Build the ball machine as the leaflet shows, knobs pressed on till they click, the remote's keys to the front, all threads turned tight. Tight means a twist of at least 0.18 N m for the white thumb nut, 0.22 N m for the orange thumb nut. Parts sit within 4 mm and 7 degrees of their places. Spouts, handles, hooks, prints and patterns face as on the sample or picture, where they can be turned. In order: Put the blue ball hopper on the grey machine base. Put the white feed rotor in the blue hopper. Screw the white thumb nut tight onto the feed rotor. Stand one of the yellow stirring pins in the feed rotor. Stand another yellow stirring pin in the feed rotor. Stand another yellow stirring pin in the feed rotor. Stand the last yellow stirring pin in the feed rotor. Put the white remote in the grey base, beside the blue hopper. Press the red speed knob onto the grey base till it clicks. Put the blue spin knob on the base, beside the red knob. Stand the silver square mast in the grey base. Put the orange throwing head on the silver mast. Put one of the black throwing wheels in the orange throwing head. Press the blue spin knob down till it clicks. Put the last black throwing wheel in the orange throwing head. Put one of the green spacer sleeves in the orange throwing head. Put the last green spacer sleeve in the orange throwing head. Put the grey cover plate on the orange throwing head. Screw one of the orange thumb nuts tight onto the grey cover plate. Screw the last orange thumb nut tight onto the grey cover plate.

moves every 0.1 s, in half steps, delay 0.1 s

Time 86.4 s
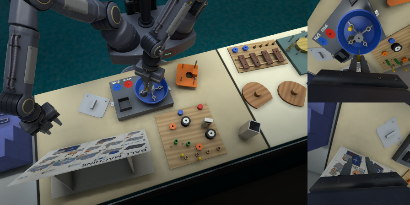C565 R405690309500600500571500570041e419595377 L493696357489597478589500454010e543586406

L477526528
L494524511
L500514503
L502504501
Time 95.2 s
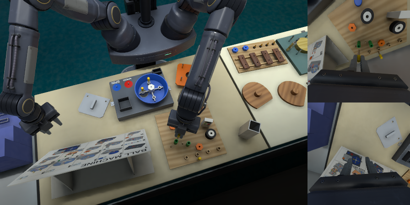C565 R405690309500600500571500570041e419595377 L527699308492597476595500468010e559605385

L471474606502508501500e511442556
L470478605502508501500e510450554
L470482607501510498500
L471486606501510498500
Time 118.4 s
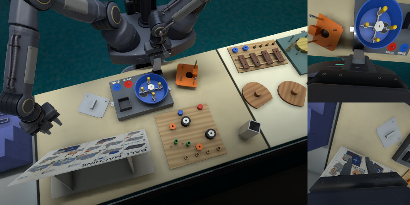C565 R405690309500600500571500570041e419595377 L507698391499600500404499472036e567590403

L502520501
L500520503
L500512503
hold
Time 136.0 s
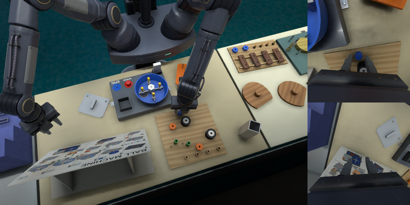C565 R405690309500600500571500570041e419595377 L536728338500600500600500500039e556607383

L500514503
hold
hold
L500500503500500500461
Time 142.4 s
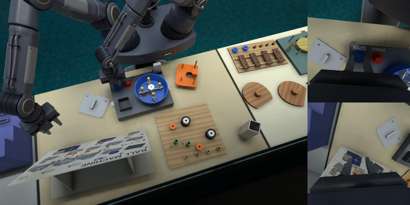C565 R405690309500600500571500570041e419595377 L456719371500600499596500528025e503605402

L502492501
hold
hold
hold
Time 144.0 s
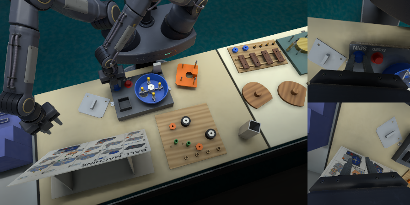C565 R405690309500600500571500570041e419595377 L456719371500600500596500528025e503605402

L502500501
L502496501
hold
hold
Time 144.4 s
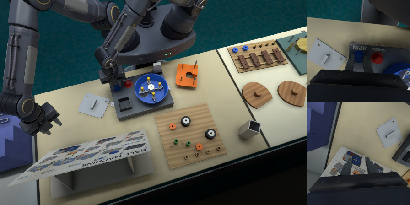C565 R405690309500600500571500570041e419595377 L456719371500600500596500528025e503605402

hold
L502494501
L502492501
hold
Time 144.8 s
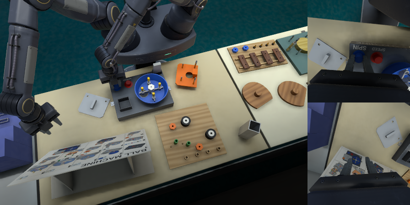C565 R405690309500600500571500570041e419595377 L456718371500600500596500528025e504604402

hold
L500498503
hold
hold
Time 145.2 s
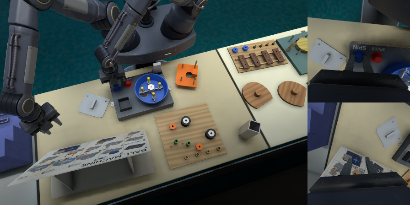C565 R405690309500600500571500570041e419595377 L456718371500600499596500528025e504604402

L502504501
L502508501
L502514501
L502516501
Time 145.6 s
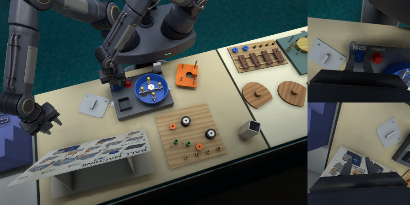C565 R405690309500600500571500570041e419595377 L456719371500600500596500528025e503605402

L502522501
L502528501
L502530501
hold
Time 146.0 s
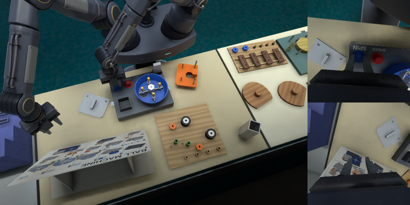C565 R405690309500600500571500570041e419595377 L456719371500600500596500528025e503605402

hold
hold
L502518501
L502506501
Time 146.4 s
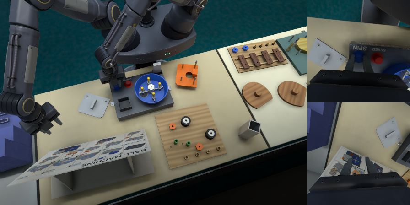C565 R405690309500600500571500570041e419595377 L456719371500600500596500528025e503605402

L502502501
L502498501
hold
hold
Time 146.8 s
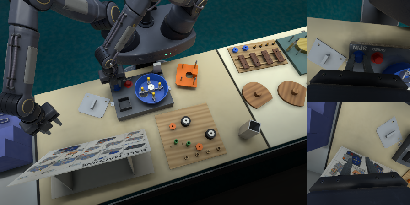C565 R405690309500600500571500570041e419595377 L456719371500600500596500528025e503605402

hold
hold
L502500501500500500510
hold
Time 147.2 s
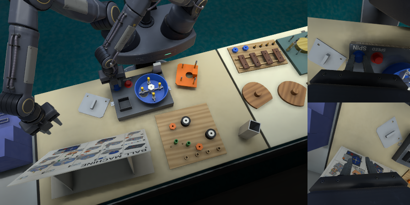C565 R405690309500600500571500570041e419595377 L456719371500600500596500528025e503605402

hold
hold
hold
hold
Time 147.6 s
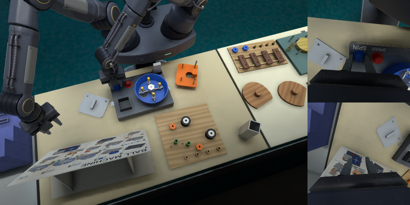C565 R405690309500600500571500570041e419595377 L456719371500600500596500528035e503605402

hold
hold
L507472500500500500526
L517444497500502500500
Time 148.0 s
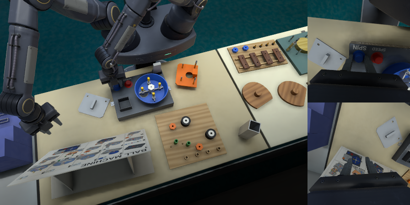C565 R405690309500600500571500570041e419595377 L457717371500600500596500528049e504604402

L541428488499506502500
L565428479500508500500
L584436470500510500500
L593450469500512500500
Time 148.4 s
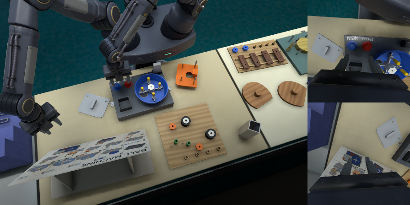C565 R405690309500600500571500570041e419595377 L469702366499600500597501523061e518594404

L599460467500512500500
L603466465500512497500
L603474465500512497500
L602480466500512500500
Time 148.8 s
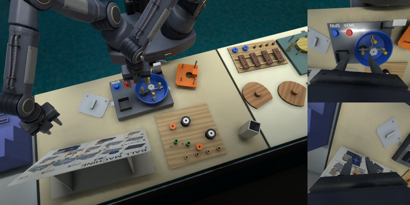C565 R405690309500600500571500570041e419595377 L491695358500600499599500514061e534589403

L606484464500512500500
L606486464500514500500
L606490464500514500500
L606492464500512500500
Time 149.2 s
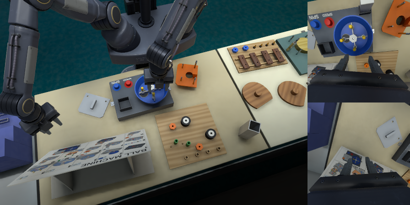C565 R405690309500600500571500570041e419595377 L513692350499600500600501504061e549588403

L606492461500512497500
L603494465500512497500
L606498464500512500500
L607500463500514500500
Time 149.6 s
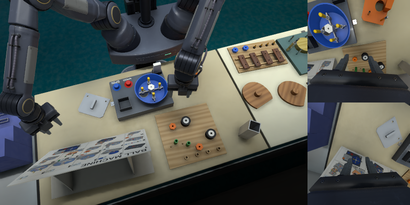C565 R405690309500600500571500570041e419595377 L539691340499600500600501493061e561589402

L607500463498514499500
L606502464498512499500
L606504464500512500500
L607506463500514500500
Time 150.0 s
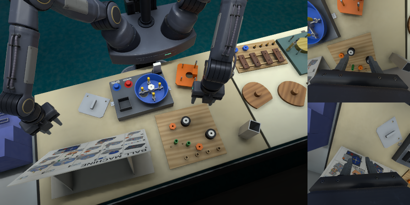C565 R405690309500600500571500570041e419595377 L559692333500600500599500485061e571594400

L605506463500514500500
L603506465498512499500
L606508464498512499500
L603512465500512500500
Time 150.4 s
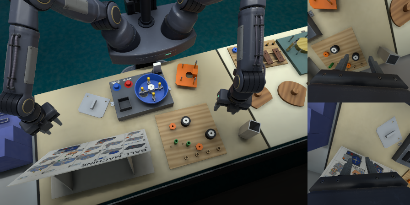C565 R405690309500600500571500570041e419595377 L581694325500600500597500475061e579601396

L605514463500514500500
L602516463498514499500
L593518469498510499500
L579518474498508499500
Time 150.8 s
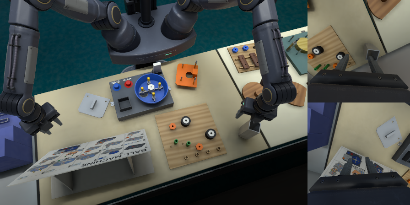C565 R405690309500600500571500570041e419595377 L602697317500600500594500466061e587614389

L553518482498506499500
L530514490498504499500
L512506497
hold
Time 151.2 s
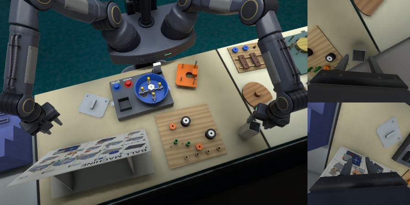C565 R405690309500600500571500570041e419595377 L610700313500600500593500463061e589621387

L500500503500500500500
hold
hold
hold
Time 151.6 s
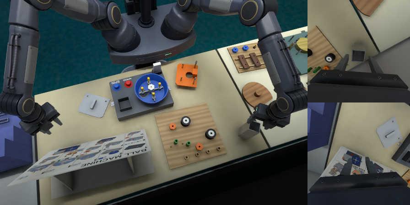C565 R405690309500600500571500570041e419595377 L611701314500600500593500463061e590621386

hold
hold
hold
hold
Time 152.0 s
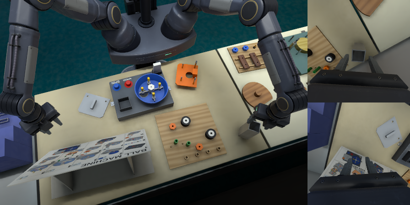C565 R405690309500600500571500570041e419595377 L610701314500600500593500463061e589621386

hold
L500522500
L498546499
L497552500
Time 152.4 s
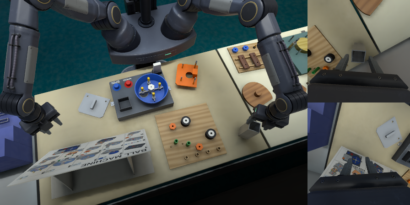C565 R405690309500600500571500570041e419595377 L610706313500600500593500463061e590623385

L499538502
L500520503
hold
hold
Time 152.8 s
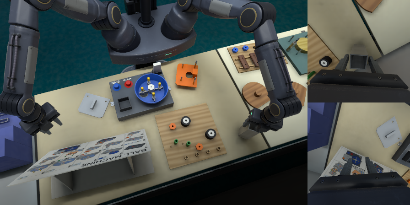C565 R405690309500600500571500570041e419595377 L610711313500600500593500463061e590625384

L499498502500502500460
L499498502500502500460
L499498502500500500460
L500498503500500500460
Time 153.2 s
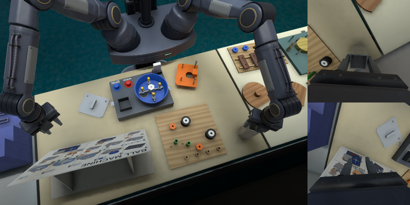C565 R405690309500600500571500570041e419595377 L610711313500600500593500462046e590625384

L500498503500500500490
L500498503500500500490
L500498503500500500490
hold
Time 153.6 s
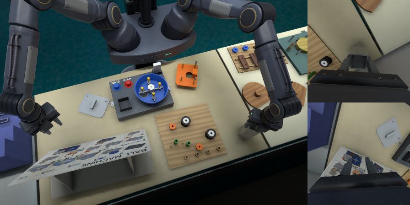C565 R405690309500600500571500570041e419595377 L610711313500600500593500462046e590625384

hold
hold
hold
L495478504498498499500
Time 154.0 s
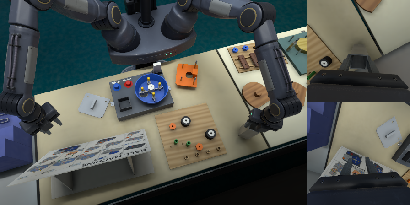C565 R405690309500600500571500570041e419595377 L610711313500600500593500462046e590625384

L484458505
L454444511500494500500
L427446518502490501500
L408450524500488500500e471440523
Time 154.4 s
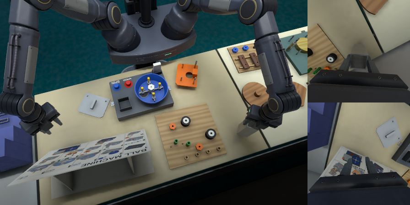C565 R405690309500600500571500570041e419595377 L601701315500600500594500467046e586615388

L401460526500486500500
L398466527500486500500
L397468525502486501500
L397472525500486503500
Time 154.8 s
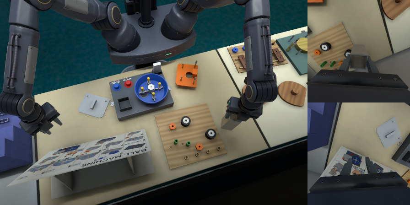C565 R405690309500600500571500570041e419595377 L579693320501600500597499477046e578604393

L397476525499486502500
L395478527500486500500
L397478525500486500500
L397480525502486501500
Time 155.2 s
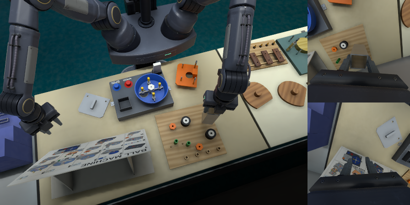C565 R405690309500600500571500570041e419595377 L554688326500600500599499488046e569597396

L393482527502486501500
L393484527500486500500
L397484525499486502500
L394484526499486502500
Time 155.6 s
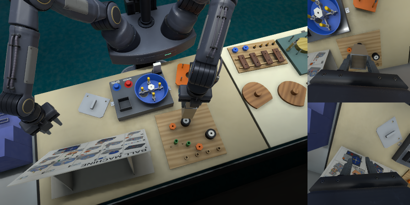C565 R405690309500600500571500570041e419595377 L534686331500600500600500498046e558593397

L394486526500486500500
L393488527500486500500
L393490527500486500500
L395490527499486502500
